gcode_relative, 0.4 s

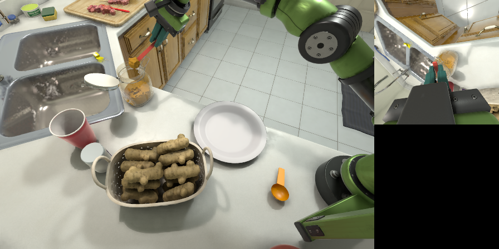R 582 380 204, 32 43 -84, -69 -50 -52, 10. Camera 46 476 533, 51 -19 -84, -35 -94 0

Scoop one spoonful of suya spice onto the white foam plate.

G91 G1 X-32.3 Y-34.1 Z-16.6 A2.7 B14.8 C-4.9 S0.0
